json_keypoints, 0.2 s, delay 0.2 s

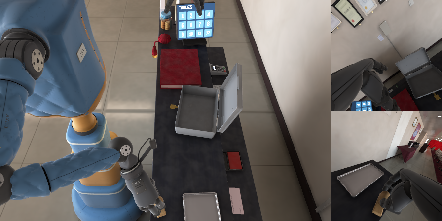R 398 -491 84, 29 9 -95, 33 -94 1, 19, tips 17 27 123, 25 63 124, 6 64 125, -13 40 63. L 479 62 421, 0 0 -100, -100 0 0, 96, tips 17 13 122, 29 -106 124, 6 -107 125, -18 -107 121. Camera 421 -792 881, 0 64 -76, 100 1 0
{"right": {"points": [363.5, -501.2, 198.4, 391.2, -472.0, 83.7, 404.3, -509.1, 84.2], "thumb": [17.0, 27.3, 123.0], "index": [24.9, 62.6, 124.2], "middle": [5.6, 63.7, 124.7], "ring": [-13.2, 40.1, 63.0]}, "left": {"points": [478.9, 61.5, 541.1, 420.6, 61.6, 421.3, 536.6, 61.6, 420.9], "thumb": [16.8, 12.6, 122.0], "index": [29.1, -105.9, 123.5], "middle": [5.6, -106.9, 124.6], "ring": [-18.0, -107.0, 121.0]}}

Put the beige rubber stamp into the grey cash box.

{"right": {"points": [384.2, -469.0, 262.8, 402.1, -455.3, 144.2, 414.4, -476.9, 146.2], "thumb": [20.9, 58.0, 110.7], "index": [23.9, 45.5, 118.2], "middle": [5.6, 46.5, 116.4], "ring": [-13.2, 40.6, 58.6]}, "left": {"points": [478.8, 61.6, 541.2, 420.5, 61.6, 421.3, 536.5, 61.6, 421.1]}}
